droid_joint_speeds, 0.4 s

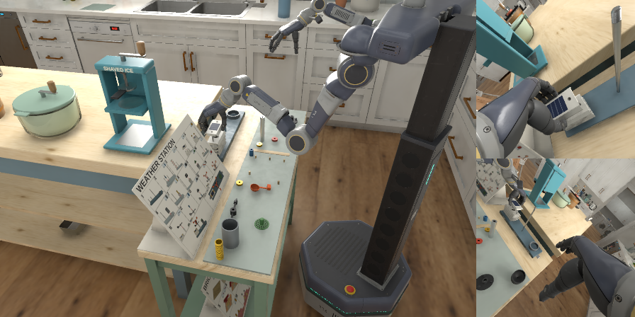R joints 41 74 -64 81 86 -68 -22, 584 -116 1118, 10 14 -99, 57 80 17, 96, tips 15 -12 123, 21 106 124, 4 106 125, -13 107 122, -28 104 102. L joints 31 30 -23 85 -2 -77 22, 572 353 935, 1 0 -100, -87 -49 -1, 53, tips 15 -12 124, 21 -80 125, 4 -81 125, -13 -78 121, -28 -78 109. Torso joints 658. Base. Camera -356 1167 1705, 56 -57 -61, -73 -69 -2

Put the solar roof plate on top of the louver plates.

[0.00, 0.00, 0.00, 0.00, 0.00, 0.00, 0.00, 0.00, 0.000, 0.000, 0.000, 0.000, 0.000, 0.000, 0.000, 0.000, 0.000, 0.000, 0.000, 0.000, 0.000, 0.000, 0.000, -0.05, 0.01, -0.04, -0.02, -0.12, -0.04, 0.06, 0.60, 0.000, 0.000, 0.000, 0.000, 0.000, 0.000, 0.000, 0.000, 0.000, 0.000, 0.000, 0.000, 0.000, 0.000, 0.000, 0.000, 0.000, 0.000, 0.000]
